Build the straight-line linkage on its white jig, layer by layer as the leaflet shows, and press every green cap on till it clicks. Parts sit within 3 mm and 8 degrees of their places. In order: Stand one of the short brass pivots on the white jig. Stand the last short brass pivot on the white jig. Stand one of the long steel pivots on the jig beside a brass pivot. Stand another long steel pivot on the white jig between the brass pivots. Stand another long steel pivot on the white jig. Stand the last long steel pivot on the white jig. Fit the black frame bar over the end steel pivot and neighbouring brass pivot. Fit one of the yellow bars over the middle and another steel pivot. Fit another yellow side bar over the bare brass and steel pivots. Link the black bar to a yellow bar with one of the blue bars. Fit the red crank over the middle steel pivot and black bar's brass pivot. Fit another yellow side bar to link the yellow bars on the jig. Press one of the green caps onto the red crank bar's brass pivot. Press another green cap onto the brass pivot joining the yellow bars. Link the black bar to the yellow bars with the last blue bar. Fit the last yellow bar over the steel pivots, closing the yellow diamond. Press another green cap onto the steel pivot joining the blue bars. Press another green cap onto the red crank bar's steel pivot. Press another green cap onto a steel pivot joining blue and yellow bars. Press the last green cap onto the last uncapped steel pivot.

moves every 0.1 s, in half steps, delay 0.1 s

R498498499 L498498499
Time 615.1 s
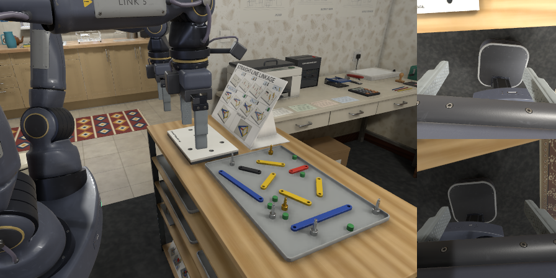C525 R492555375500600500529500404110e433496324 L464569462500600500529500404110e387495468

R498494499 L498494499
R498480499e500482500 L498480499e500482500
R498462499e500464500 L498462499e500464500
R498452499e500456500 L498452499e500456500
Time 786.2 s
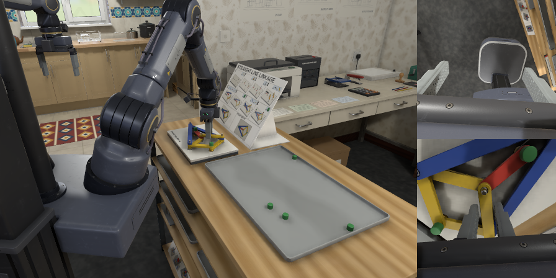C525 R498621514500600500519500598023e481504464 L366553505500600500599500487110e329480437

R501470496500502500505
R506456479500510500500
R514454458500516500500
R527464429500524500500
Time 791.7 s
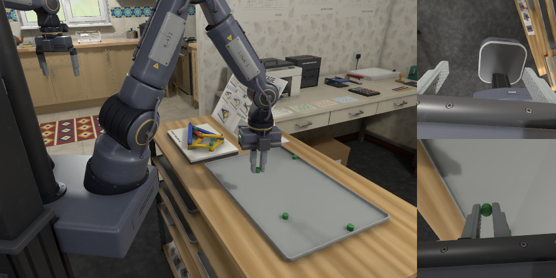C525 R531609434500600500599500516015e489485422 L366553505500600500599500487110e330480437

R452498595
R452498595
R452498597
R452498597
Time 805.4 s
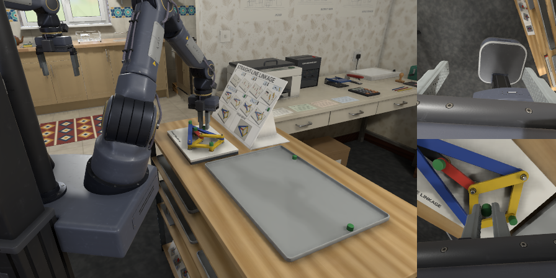C525 R492610511500600499594500465015e461498463 L366553505500600500599500487110e329480437

R493508512
R499508504
R500504500
hold
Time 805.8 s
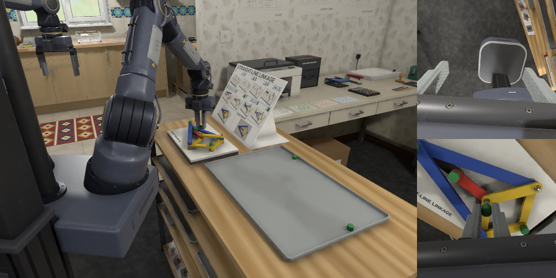C525 R490612516500600500594500465015e459500466 L366553505500600500599500487110e329480437

hold
hold
R501508498
R501516498
R501524498
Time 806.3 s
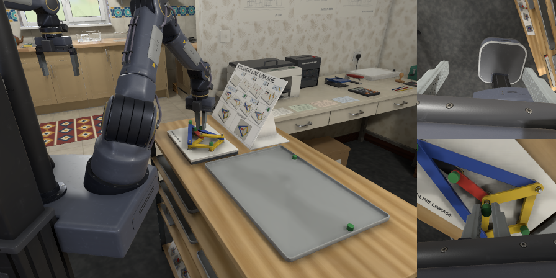C525 R490613516500600500594500465015e460501467 L366553505500600500599500487110e329480437

R501526498
R501522498
R501518498
R501514498
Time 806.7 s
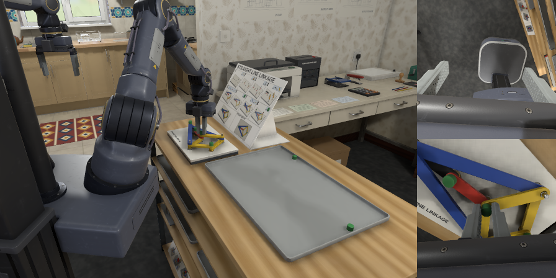C525 R490618516500600500594500465015e461504469 L366553504500600500599500487110e329480437

hold
hold
hold
R501504496
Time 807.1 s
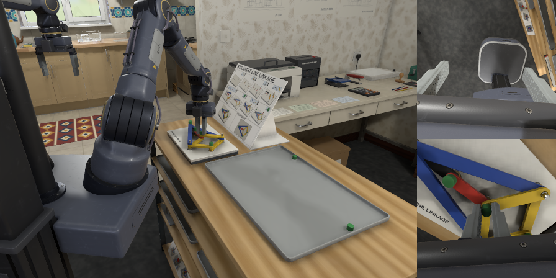C525 R490618516500600500594500465015e461504469 L366553504500600500599500487110e330480437

R501494496
R501492498
hold
hold
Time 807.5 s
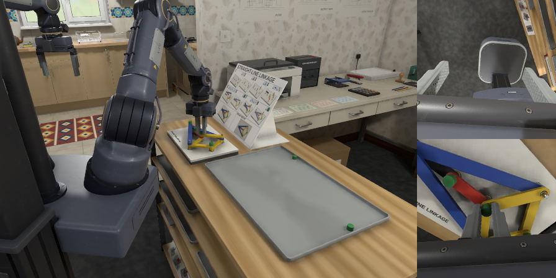C525 R490617516500600500594500465015e461503469 L366553505500600500599500487110e329480437

hold
R501502498
R501506498500500500510
R501506498
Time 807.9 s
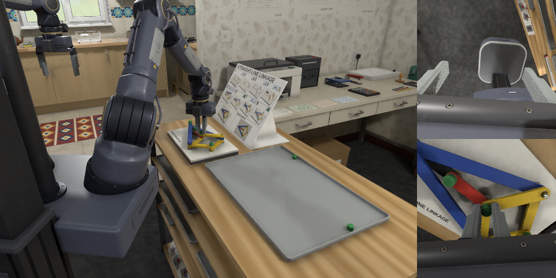C525 R490618516500600500594500465015e461503469 L366553505500600500599500487110e329480437

hold
hold
R499498497500500500503
R499484497
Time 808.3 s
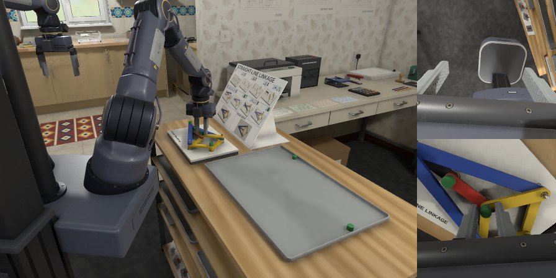C525 R490618516500600500594500465025e461504469 L366553505500600500599500487110e329480437

R502470494
R518464475500496500500
R537466450500490500500
R553478430500486500500
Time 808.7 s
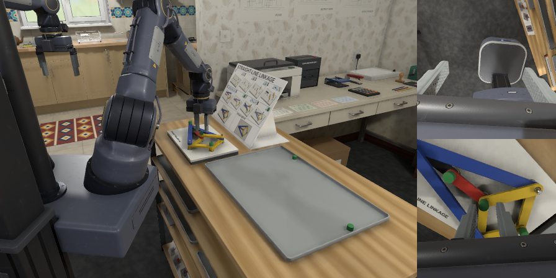C525 R492613514500600500594500466028e461500466 L366553505500600500599500487110e329480437

R562490417500486500500
R566496412500486500500
R566498412500486500500e543482461
R564500411500484500500
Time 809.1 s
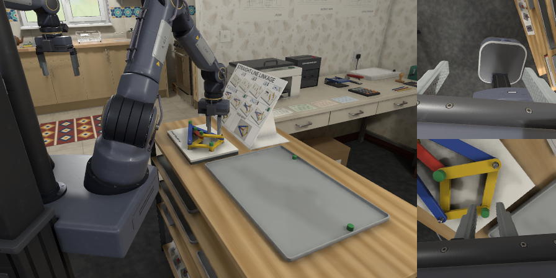C525 R505610497500600500597500476028e471494456 L366553505500600500599500487110e329480437

R567500410500484500500
R567498410500486500500
R564498413499486497500
R564498413498486499500
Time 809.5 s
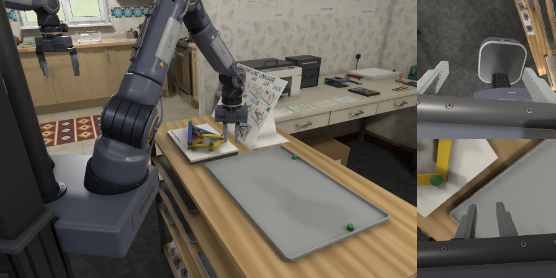C525 R522610476500600500599500489028e484491444 L366553505500600500599500487110e329480437

R564498413500486500500
R567498410500486500500
R564500411500486500500
R566500412500484500500
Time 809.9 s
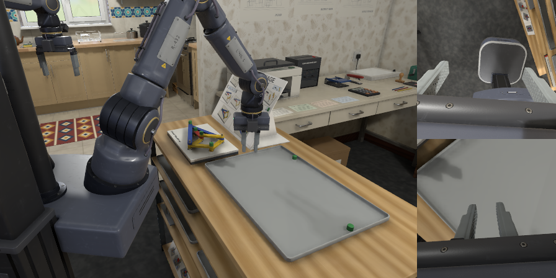C525 R534610460500600500600500498028e491491437 L366553504500600500599500487110e329480437

R565498414500484500500
R564498413501486498500
R565498409501486498500
R564498413500486500500e534522483
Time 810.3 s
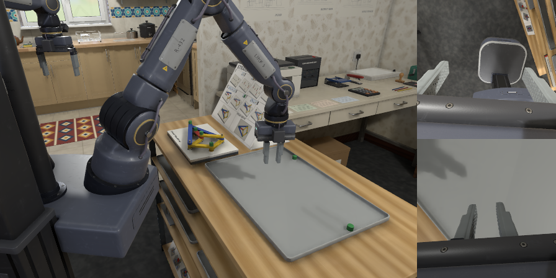C525 R549611440500600500600500510028e499493430 L366553505500600500599500487110e329480437

R565498414498484499500
R566498412498484499500
R565498409501486498500
R564500411501486498500
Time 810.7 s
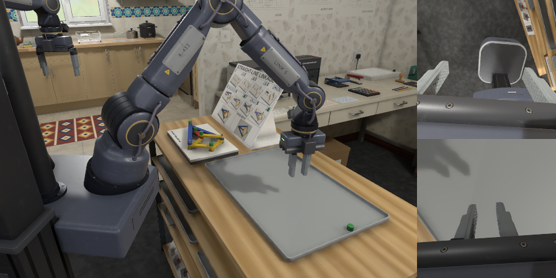C525 R564610422499600499598501521028e507498425 L366553505500600500599500487110e330480437

R564500411500484500500
R564504413500484500500
R564510413501486498500
R551526430501488498500
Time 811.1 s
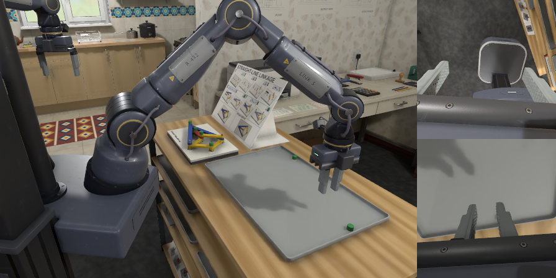C525 R579611403499600500595501533028e517507418 L366553505500600500599500487110e330480437

R539542444501488498500
R522542466500492500500
R508534484498496499500
R501522496499498497500
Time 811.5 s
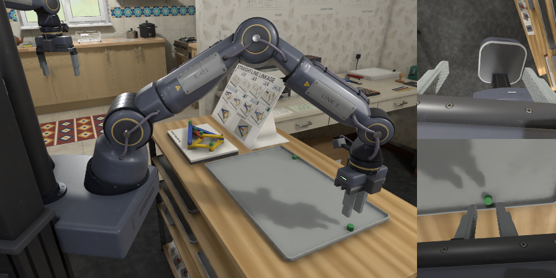C525 R589620390499600500591501541028e526520411 L366553504500600500599500487110e329480437

R498512499501498498500
R498504499
hold
hold
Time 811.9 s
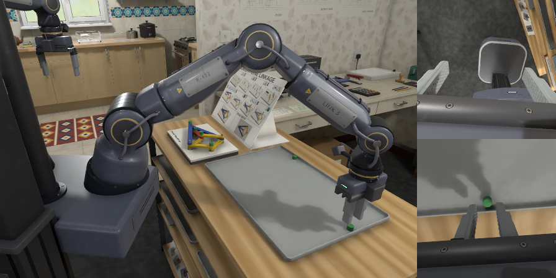C525 R589623390500600500591500542028e527521411 L366553504500600500599500487110e329480437

hold
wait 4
R498506499
R498516499
R498524499
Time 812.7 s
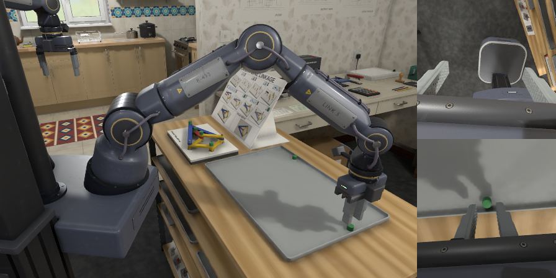C525 R589624390500600500591500542028e527521411 L366553504500600500599500487110e329480437

R498526499
R498522499
R499514497
R497506497
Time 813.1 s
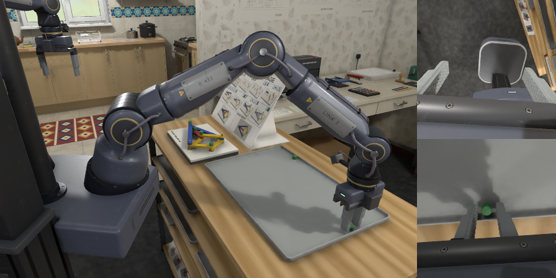C525 R589629390500600500591500542028e529525411 L366553504500600500599500487110e329480437

R496502499
hold
R498498499500500500472
hold
hold
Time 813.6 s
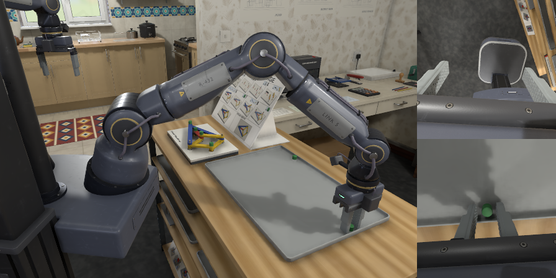C525 R589630390500600500591500542028e529525411 L366553504500600500599500487110e329480437

hold
hold
hold
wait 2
R498484499
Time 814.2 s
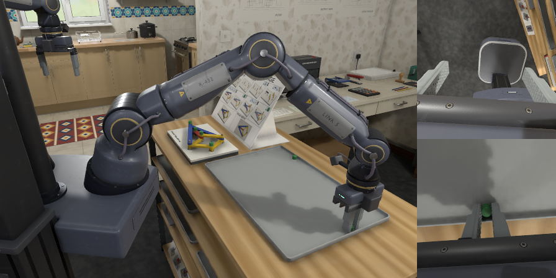C525 R589630390500600500591500542015e529525411 L366553504500600500599500487110e329480437

R497464501
R492438510
R482420523e468446522
R467424547
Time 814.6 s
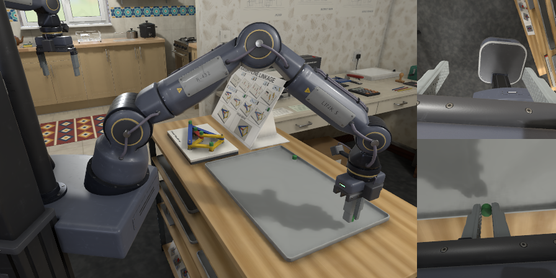C525 R588620392500600500591500542015e527520411 L366553504500600500599500487110e329480437

R456440569
R447460582
R443480587
R442492589
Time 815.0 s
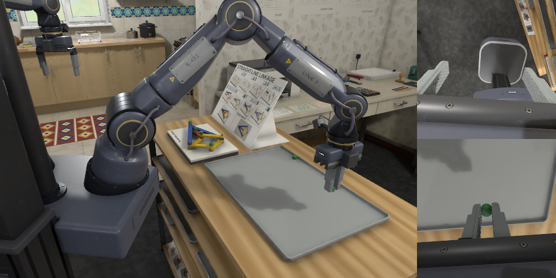C525 R578609407500600500591500542015e516506418 L366553505500600500599500487110e329480437

R441496591
R440498588
R440498588
R442498589
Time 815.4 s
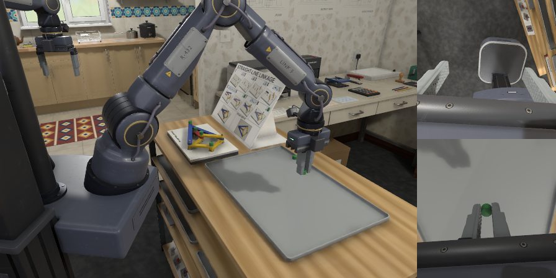C525 R565609427500600500591500542015e508499424 L366553505500600500599500487110e330480437

R441498591
R442498589
R442498589e471490536
R442498589
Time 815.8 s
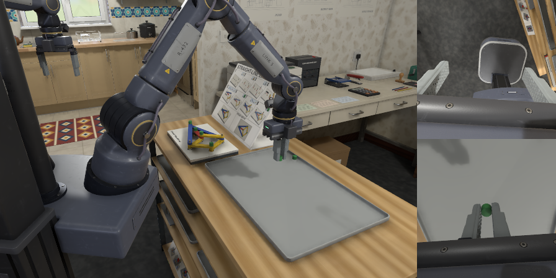C525 R552609447500600500591500541015e501495430 L366553505500600500599500487110e329480437

R442498589
R441500591
R442498589
R441498591
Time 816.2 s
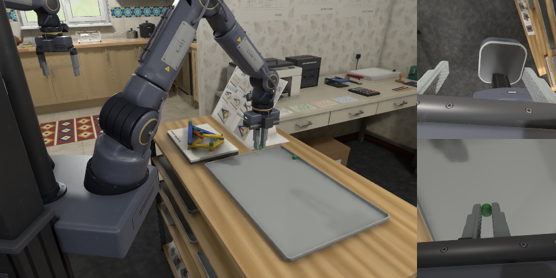C525 R540609467500600500591500542015e494494438 L366553505500600500599500487110e329480437

R441498591
R441498591
R442498589
R442498589
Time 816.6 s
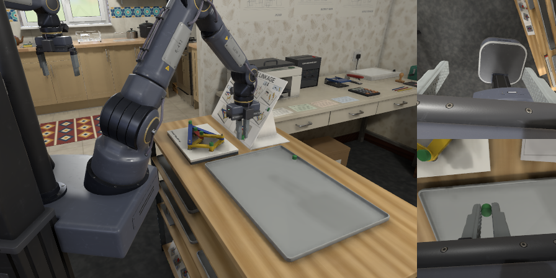C525 R527609487500600500591500541015e488495446 L366553505500600500599500487110e329480437

R445498588
R447502582e467522552
R455504573
R468506550
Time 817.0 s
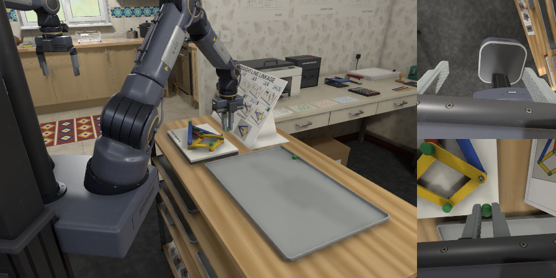C525 R514609508500600500591500542015e480499459 L366553505500600500599500487110e329480437

R480508529
R489508513
R496508505
hold
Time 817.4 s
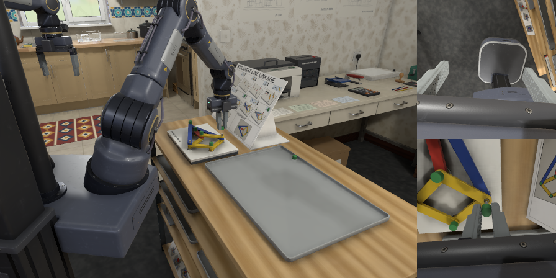C525 R511611512500600500591500542015e479501462 L366553505500600500599500487110e329480437

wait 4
R499500497
hold
hold
hold
R499504497
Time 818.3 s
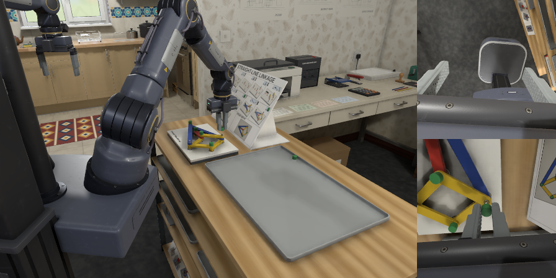C525 R511612512500600500591500542015e479502462 L366553505500600500599500487110e329480437

R499512497
R499518497
R499518497
R501518498
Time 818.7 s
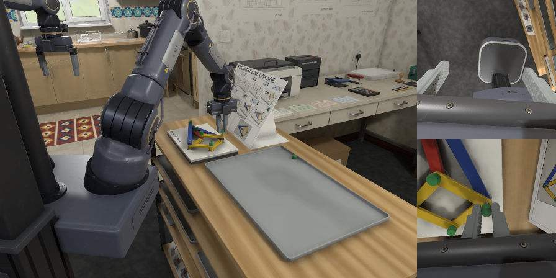C525 R511615512500600500591500542015e479504464 L366553505500600500599500487110e329480437

R501518498
R501518498
R499514497
hold
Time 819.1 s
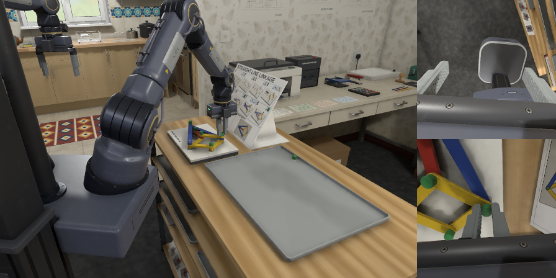C525 R511618512500600500591500542015e480505464 L366553504500600500599500487110e329480437

R499514497
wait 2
R499504497
R499494497
R499492497
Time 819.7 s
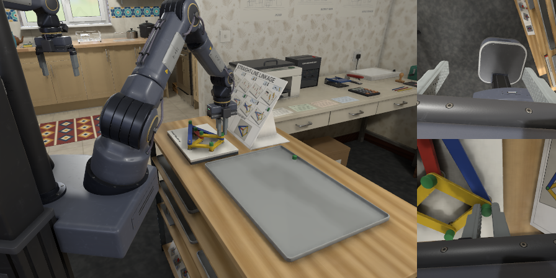C525 R511618512500600500591500542015e480505465 L366553505500600500599500487110e330480437

hold
hold
hold
hold
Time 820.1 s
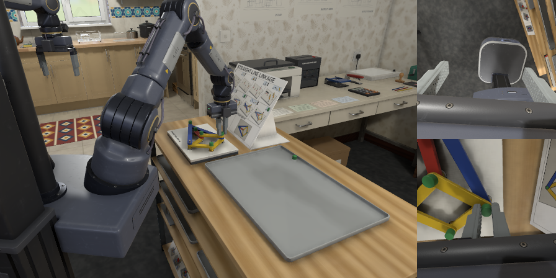C525 R511617512500600500591500542015e480504464 L366553505500600500599500487110e329480437

R499502497
R499506497500500500510
R500506500
R500502500
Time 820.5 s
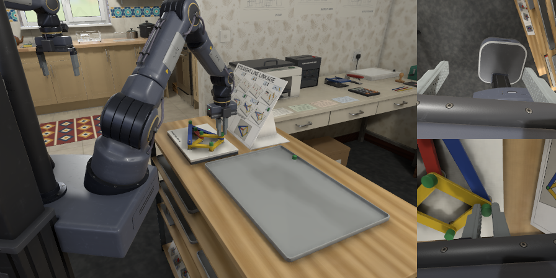C525 R511618512500600500591500542016e480505464 L366553505500600500599500487110e329480437

hold
R499496497500500500504
R499482497500502500500
R503468497500506500500
